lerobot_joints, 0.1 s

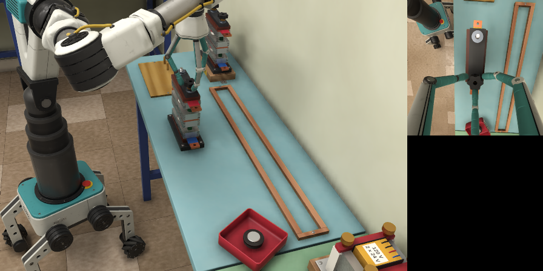R joints 63 112 -38 117 -70 101 -121, 300 -464 215, 0 0 -100, 69 -73 0, 36, tips 0 -24 200, 22 13 199, -21 12 200. Torso joints 249. Camera -305 -1292 828, 49 62 -61, 80 -60 4
{"j1.pos": 62.9, "j2.pos": 112.5, "j3.pos": -37.8, "j4.pos": 116.8, "j5.pos": -70.1, "j6.pos": 101.4, "j7.pos": -121.4, "grip.pos": 21, "thumb_x.pos": 0.0, "thumb_y.pos": -24.2, "thumb_z.pos": 199.6, "index_x.pos": 21.5, "index_y.pos": 12.6, "index_z.pos": 199.2, "middle_x.pos": -20.9, "middle_y.pos": 12.2, "middle_z.pos": 199.9, "t1.pos": 248.6}

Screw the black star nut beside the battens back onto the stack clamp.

{"j1.pos": 62.5, "j2.pos": 112.5, "j3.pos": -37.6, "j4.pos": 116.7, "j5.pos": -70.0, "j6.pos": 101.2, "j7.pos": -130.9, "grip.pos": 11, "thumb_x.pos": 0.0, "thumb_y.pos": -22.2, "thumb_z.pos": 199.1, "index_x.pos": 18.6, "index_y.pos": 11.1, "index_z.pos": 199.2, "middle_x.pos": -19.2, "middle_y.pos": 11.2, "middle_z.pos": 199.3, "t1.pos": 248.5}
